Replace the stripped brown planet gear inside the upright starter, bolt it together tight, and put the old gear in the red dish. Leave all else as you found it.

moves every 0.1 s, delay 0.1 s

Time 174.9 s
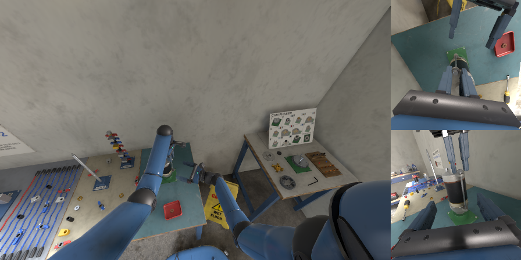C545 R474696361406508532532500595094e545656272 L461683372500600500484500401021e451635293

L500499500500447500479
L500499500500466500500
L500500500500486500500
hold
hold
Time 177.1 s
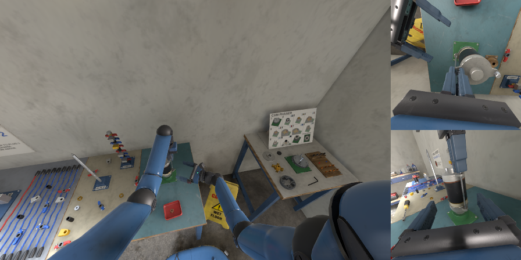C545 R474696361406508532532500595094e545656271 L461683372500600500400500494009e451635293

L500499499500558500500
L500499499500557500500
L500499499500557500500
L500499499500557500500
L500499499500557500500
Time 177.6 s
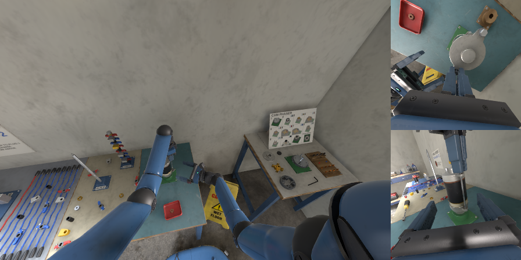C545 R474696361406508532532500595094e545656272 L461683372500600500458500591009e451634293

L500499499500557500500
L500499499500557500500
L500499499500557500500
L500499499500557500500
L500499499500557500500
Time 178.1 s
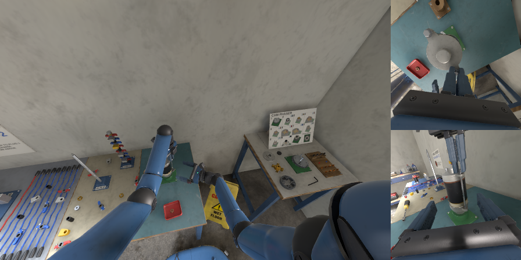C545 R474696361406508532532500595094e545656272 L461683372500600500561500579009e451634293

L500499499500557500500
L500499499500554500512
L500499499500533500500
L500499499500511500500
hold
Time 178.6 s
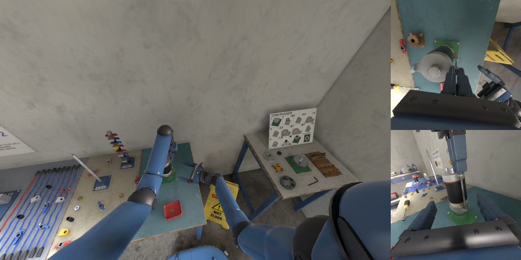C545 R474696361406508532532500595094e545656272 L461683371500600500600500509009e451634293

hold
hold
hold
L500500500
L500500500500496500500
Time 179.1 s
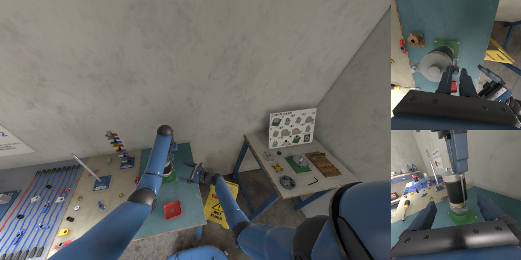C545 R474696361406508532532500595094e545656272 L461683372500600500600500507021e451634293

L500500500500476500500
L500500500500455500500
L500499500500446500500
L500499500500443500500
L500500500500443500500
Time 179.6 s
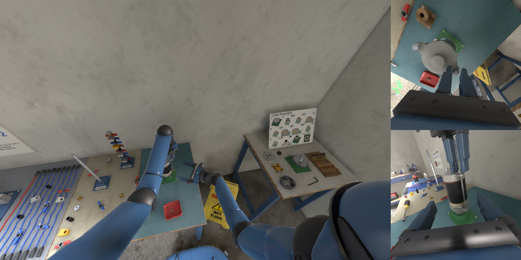C545 R474696361406508532532500595094e545656272 L461683372500600499573500568021e451634293

L500500500500443500500
L500499500500443500500
L500499500500443500500
L500500499500444500500
L500500499500444500500
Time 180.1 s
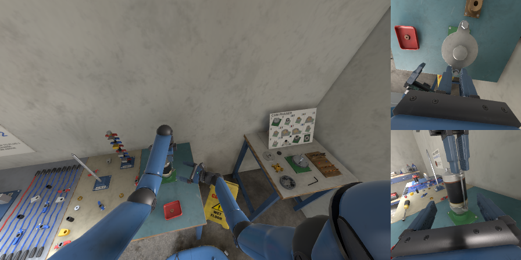C545 R474696361406508532532500595094e545656272 L461683372500600500473500596021e451634293

L500500500500443500500
L500500500500443500500
L500500500500443500500
L500500500500443500500
L500500499499443500500
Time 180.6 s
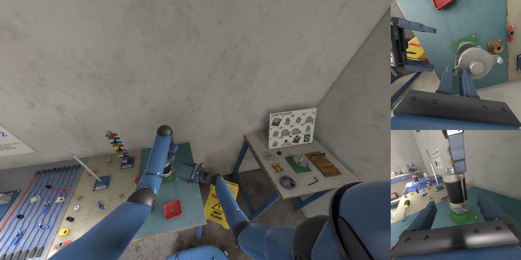C545 R474696361406508532532500595094e545656272 L461683372500600501402500521021e451635293

L500499499499443500500
L500499500500443500500
L500499500501444500500
L500500500500443500500
L500500500500443500500
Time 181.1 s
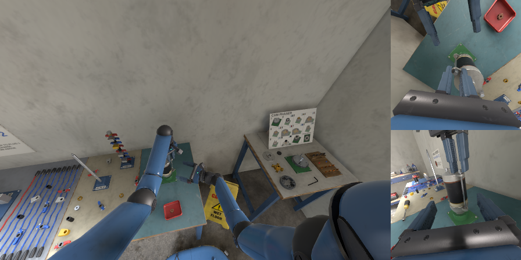C545 R474696361406508532532500595094e545656272 L461683372500600500427500431021e451635293

L500500500500443500500
L500500500500444500500
L500499500500443500500
L500499500500447500479
L500499499500466500500
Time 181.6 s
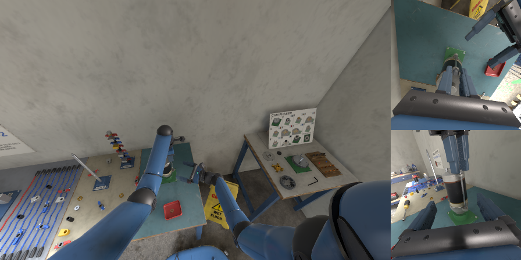C545 R474696361406508532532500595094e545656272 L461683372500600500537500407021e451634293

L500500499500486500500
L500500500500496500500
hold
hold
hold
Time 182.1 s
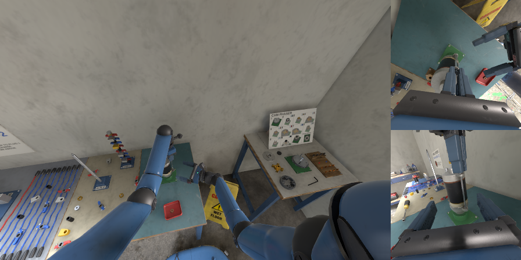C545 R474696361406508532532500595094e545656272 L461683372500600500556500417009e451634293

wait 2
L501499500500524500500
L501499500500548500500
L501499499500556500500
L501499499500557500500
L501499499500558500500
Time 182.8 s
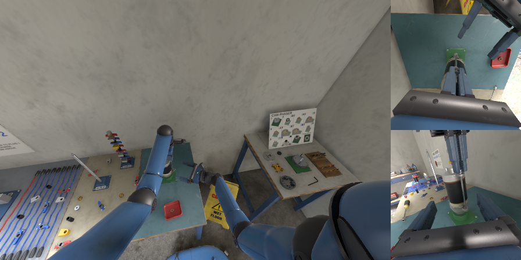C545 R475696361406508532532500595094e545656271 L461683372500600500491500400009e451634293

L501499499500558499500
L501499499500557499500
L501499499500557500500
L501499499500557500500
L500499498500557500500
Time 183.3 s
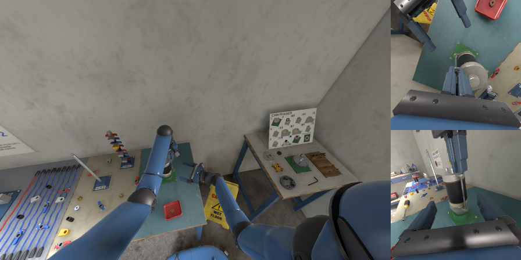C545 R474696361406508532532500595094e545656271 L461683372500600500407500462009e451635293

L500499498500557500500
L500499498500557500500
L500499498500557500500
L500499498500557500500
L500499498500557501500
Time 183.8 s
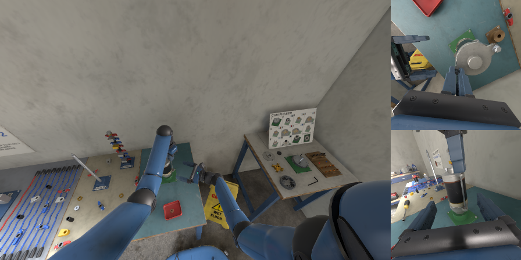C545 R474696361406508532532500595094e545656271 L461683372501600501423500564009e451635292

L500499499500557501500
L500499499499558500500
L499499499499558500500
L499499499500557500500
L499499499500557500500
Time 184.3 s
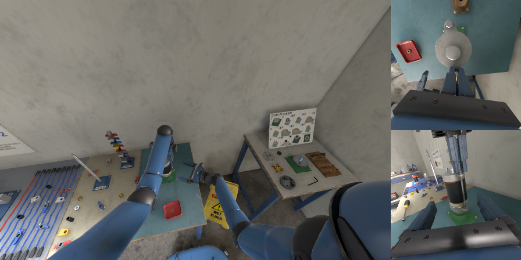C545 R474696361406508532532500595094e545656272 L461683372500600500523500597009e451634293

L499499499500557500500
L499499499500557500500
L500499500500557500500
L500499500500553500512
L500499500501533500500
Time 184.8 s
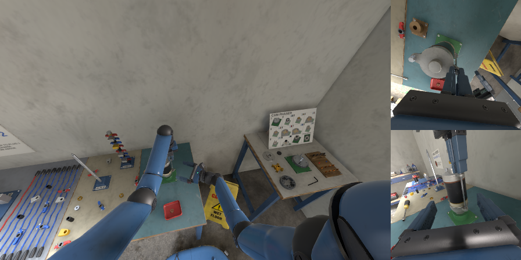C545 R474696361406508532532500595094e545656272 L461683372500600499597500526009e451634293

hold
hold
L500500499499496500500
L500500499499476500500
L500500500500454500500
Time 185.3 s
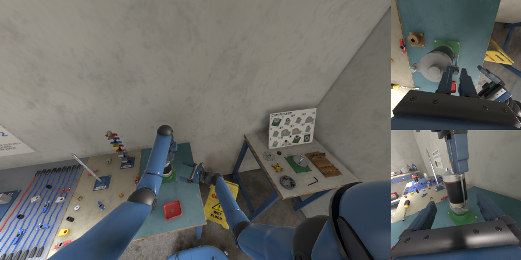C545 R474696361406508532532500595094e545656272 L461683372500600500600500509021e451634293

L500500500501445500500
L500500500500444500500
L500500500500443500500
L500499500500443500500
L500499499500443500500
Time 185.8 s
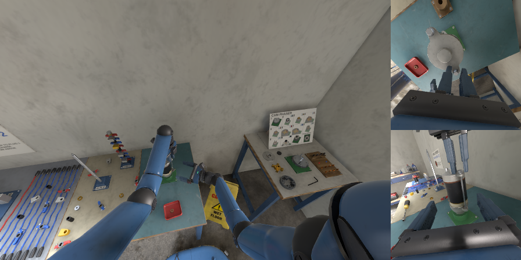C545 R474696361406508532532500595094e545656272 L461683372500600500537500593021e451634293

L500500499500443500500
L500500500500443500500
L500500500500443500500
L500500500500443500500
L500500500500443500500
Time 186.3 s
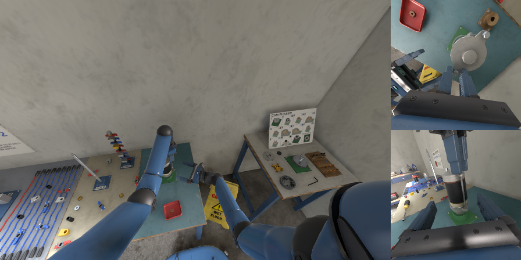C545 R474696361406508532532500595094e545656272 L461683372500600500435500576021e451635293

L500499500500444500500
L500499499500444500500
L500499499500443500500
L500500500500443500500
L500500500500443500500
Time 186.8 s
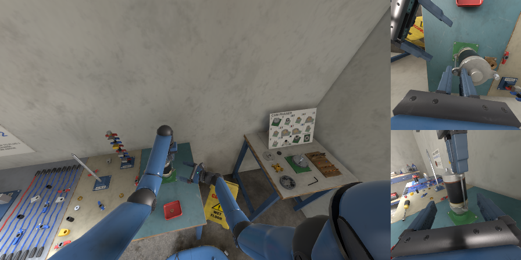C545 R474696361406508532532500595094e545656272 L461683372500600500402500478021e451635293

L500500500500443500500
L500500500500443500500
L500499500500444500500
L500499500500443500500
L500500500501443500500
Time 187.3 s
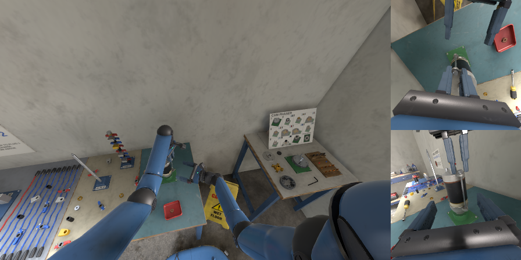C545 R474696361406508532532500595094e545656272 L461683372500600500473500404021e451634293

L500500499501443500500
L500500499500447500479
L500500500500466500500
L500499500500486500500
L500499500500496500500
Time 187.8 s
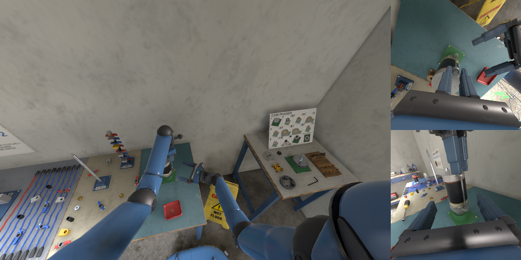C545 R474696361406508532532500595094e545656272 L461683372500600500555500416021e451635293

hold
hold
hold
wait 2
L500500499500524500500
L500500499500549500500
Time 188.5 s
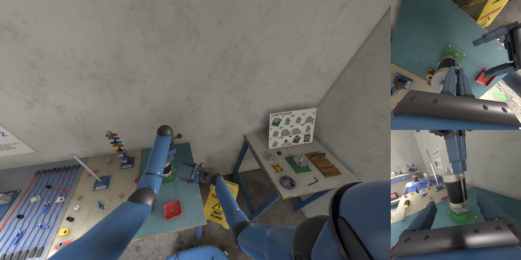C545 R474696361406508532532500595094e545656272 L461683372500600500552500415009e451634293

L500500499500557500500
L500500499500557500500
L500500499500557500500
L501500499500557500500
L501500499499557500500
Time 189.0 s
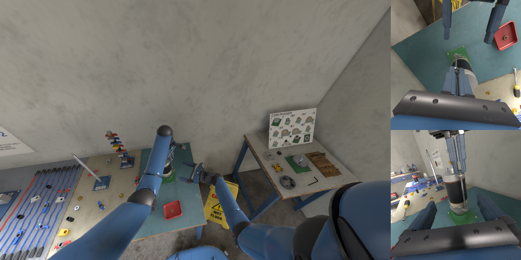C545 R474696361406508532532500595094e545656272 L461683372500600501450501414009e451635292

L500500499499557500500
L500500499500557500500
L500500499500557500500
L500500499500557500500
L500500499500557500500
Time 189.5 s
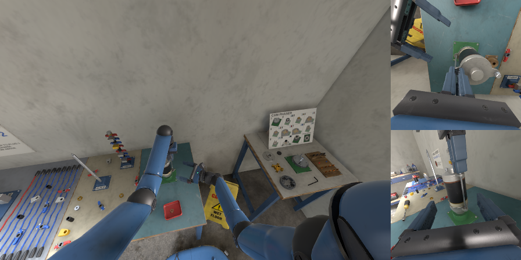C545 R474696361406508532532500595094e545656272 L461683372500600500400500505009e451635293

L500500499500557500500
L500500499500557500500
L500500499500557500500
L500500499500557500500
L500500499500557500500
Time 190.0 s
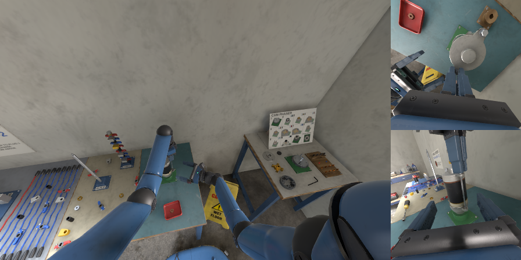C545 R474696361406508532532500595094e545656272 L461683372501600500458500591009e451634293

L500500499500558500500
L500500499500558500500
L500500499500557500500
L500500499500557500500
L500500499500557500500
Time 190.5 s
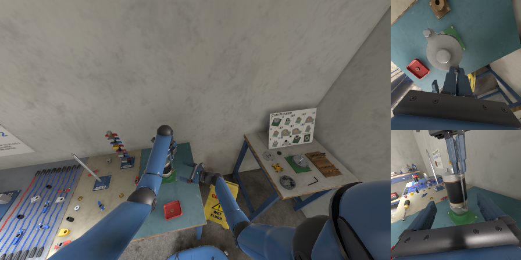C545 R474696361406508532532500595094e545656272 L461683372500600500561500579009e451634293

L500500499500557500500
L500500499500553500512
L500500499500533500500
hold
L500500499500502500500
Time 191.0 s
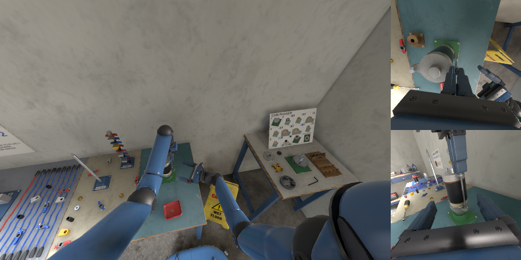C545 R474696361406508532532500595094e545656272 L461684371500600500600500508011e451634293

hold
hold
L500499501500495500500
L500499501500476500500
L500500500501455500500
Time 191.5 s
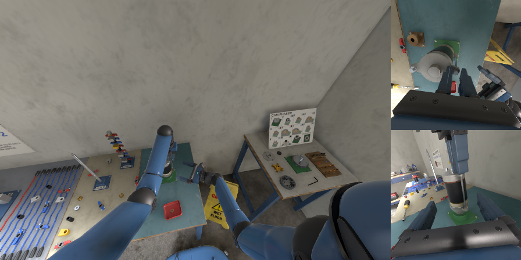C545 R474696361406508532532500595094e545656272 L461683372500600499599500515021e451634293

L500500499501445500500
L500499499500443500500
L500499500499443500500
L500500500500443500500
L500500500500443500500
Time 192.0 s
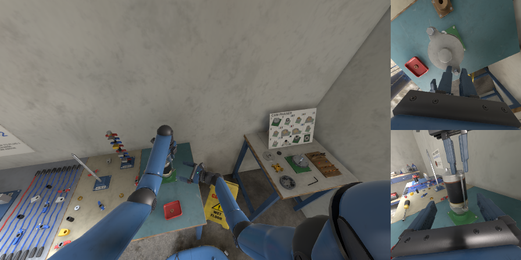C545 R474696361406508532532500595094e545656272 L461683372500600500547500588021e451634293

L500500500500443500500
L500499500500443500500
L500500499500444500500
L500500499500444500500
L500500500500443500500
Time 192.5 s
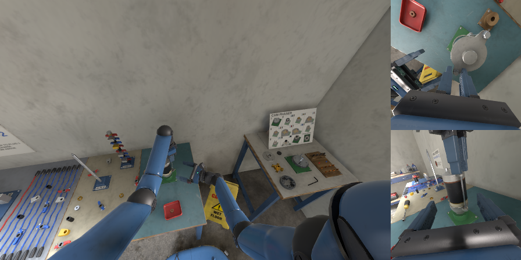C545 R474696361406508532532500595094e545656272 L461684371500600500435500576021e451635293

L500499500500443500500
L500499500500443500500
L500500500500443500500
L500500500500443500500
L500500500500443500500
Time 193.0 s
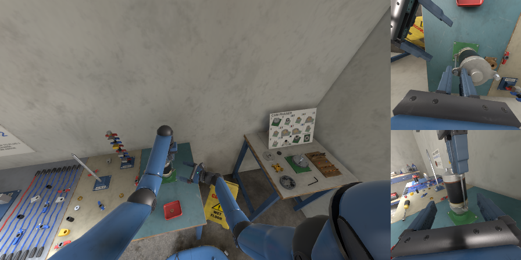C545 R474696361406508532532500595094e545656272 L461684372500600500402500478021e451635293

L500500500500444500500
L500499500500444500500
L500499500500443500500
L500500499500443500500
L500500499500443500500
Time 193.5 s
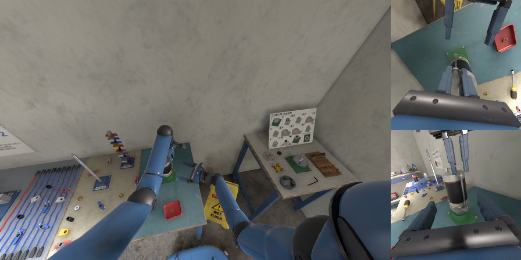C545 R474696361406508532532500595094e545656272 L461684372500600500473500404021e451634293

L500500500500443500500
L500499500500447500479
L500499500501465500500
L500500500501486500500
L500500499500497500500
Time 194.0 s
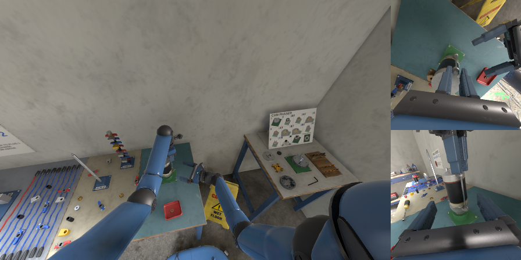C545 R474696361406508532532500595094e545656272 L461683372500600500555500417021e451635293

hold
hold
hold
hold
hold
L501500500500523500500
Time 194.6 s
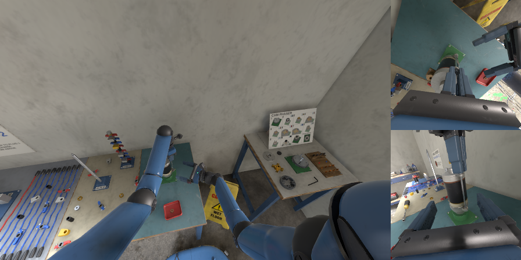C545 R474696361406508532532500595094e545656272 L461683372500600500556500417009e451635293

L501500500500547500500
L501500499500555500500
L501500499500555500500
L501500499500555500500
L501500499500555500500
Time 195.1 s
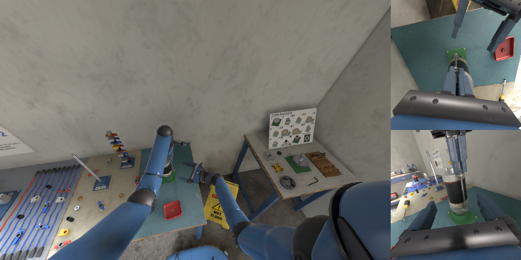C545 R475696361406508532532500595094e545656272 L461683372500600501483501402009e451635292

L501500499500556500500
L501500499499556500500
L501500499499555500500
L500500498500555500500
L500500498500556500500
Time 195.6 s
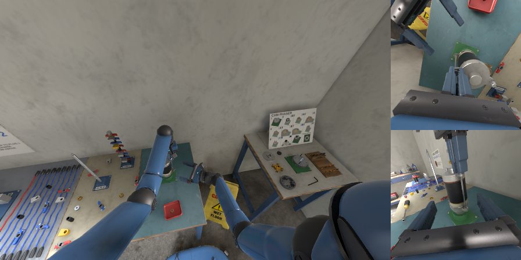C545 R474696361406508532532500595094e545656272 L461684372500600500403500477009e451634293

L500500498500556500500
L500500498500555500500
L500500498499555500500
L500500498499555501500
L500500499500556500500
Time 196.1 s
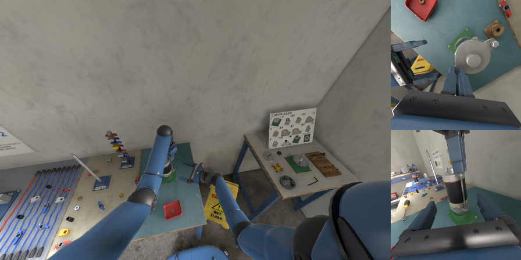C545 R474696361406508532532500595094e545656272 L461684372500600500432500573009e451634293

L500500499500556500500
L499500499500555500500
L499500499500555500500
L499500499500551500500
L499500499500532500500
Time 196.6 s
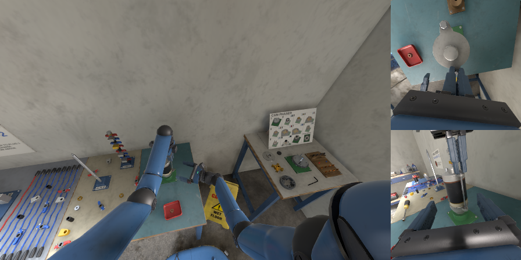C545 R474696361406508532532500595094e545656272 L461684372500600500521500598009e451634293

hold
L500500499500502500500
hold
hold
L499500499500500500512
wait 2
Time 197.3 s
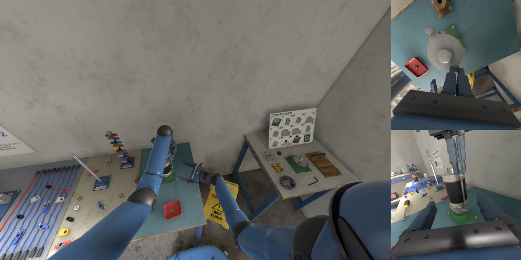C545 R474696361406508532532500595094e545656272 L461684372500600500548500588009e451634293

hold
hold
hold
hold
L500499500
hold
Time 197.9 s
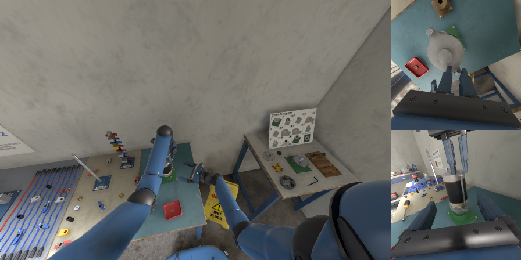C545 R474696361406508532532500595094e545656272 L461684371500600500548500588021e451635293

L501496500
L500492500500497500500
L498490500500485500500
L495491499500470500500
L493493498500459500500
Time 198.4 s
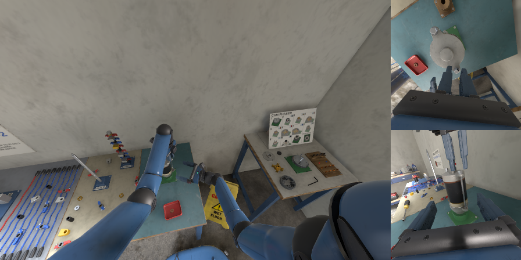C545 R474696361406508532532500595094e545656272 L461681371500600500539500592021e451634293

L492495498500452500500
L491497498500449500500
L491497498500449500500
L491497498499449500500
L492497499499449500500
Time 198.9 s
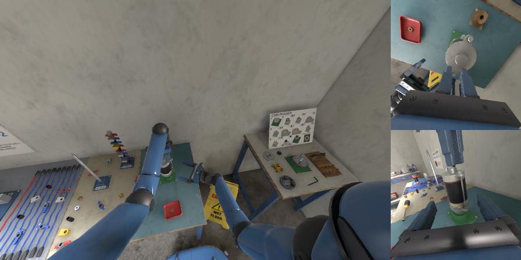C545 R474696361406508532532500595094e545656272 L456678371500600500453500588021e449635292

L492498499500449500500
L492498498500448500500
L491499498500448500500
L491499498500449500500
L492499498500449500500
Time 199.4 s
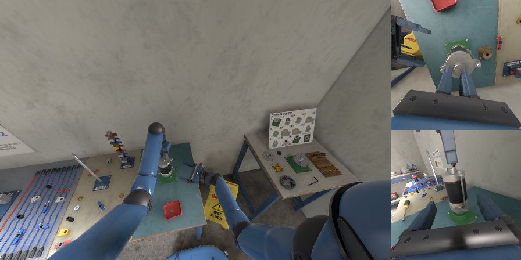C545 R474696361406508532532500595094e545656272 L451677370500600500400500509021e447636292

L492498498500449500500
L492499498500449500500
L492500498500449500500
L492500498500449500500
L491499498500448500500
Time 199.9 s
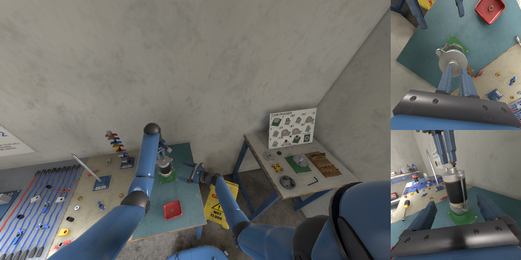C545 R474696361406508532532500595094e545656272 L447677369500600501437500423021e445637291

L491500498500449500500
L492500499500449500500
L492500499500448500500
L492501498500449500500
L492502498500449500500
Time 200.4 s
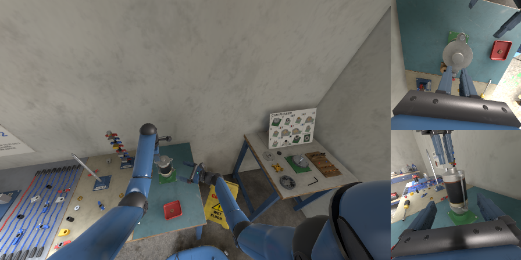C545 R474696361406508532532500595094e545656272 L442677368500600500530500404021e443637290

L492502498500450500500
L492504498500456500500
L494507499500465500500
L497510499500480500500
L499511499
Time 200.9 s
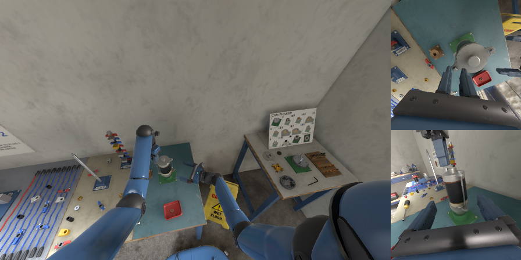C545 R474696361406508532532500595094e545656272 L438679367500600500592500460021e441638289

L500507500
hold
hold
hold
L500500499500500500479
hold
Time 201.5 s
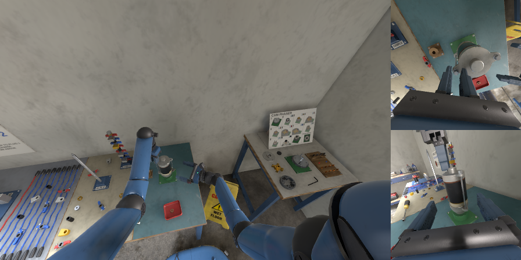C545 R474696361406508532532500595094e545656272 L438683367500600500594500465021e441638289

hold
hold
hold
hold
L501500500500513500500
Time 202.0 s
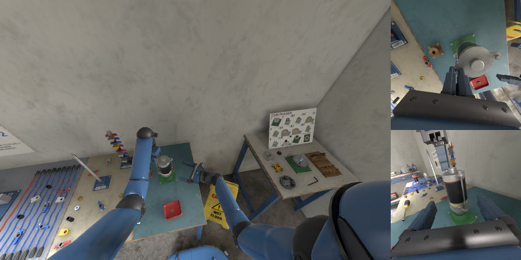C545 R474696361406508532532500595094e545656272 L438683367500600500594500465009e441639288

L501500500500536500500
L501500500500552500500
L501500500500557500500
L501500500500557500500
L501500499500557500500
